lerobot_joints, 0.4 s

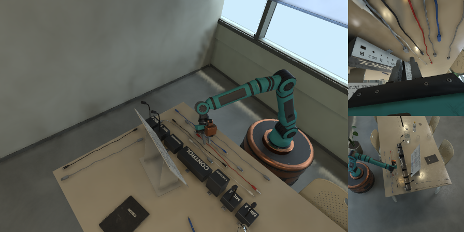R joints 17 24 85 40 78 -107, 875 -107 847, 13 62 -78, -98 20 -1, 22. Base. Camera 1573 468 1929, -42 -57 -71, -84 53 7
{"j1.pos": 17.3, "j2.pos": 24.3, "j3.pos": 85.0, "j4.pos": 40.0, "j5.pos": 78.2, "j6.pos": -107.3, "grip.pos": 20, "forward.pos": 0.0, "left.pos": 0.0, "turn_left.pos": 0.0}

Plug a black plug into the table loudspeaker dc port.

{"j1.pos": 11.9, "j2.pos": 24.3, "j3.pos": 87.8, "j4.pos": 39.5, "j5.pos": 84.5, "j6.pos": -117.9, "grip.pos": 20, "forward.pos": 0.0, "left.pos": 0.0, "turn_left.pos": 0.0}
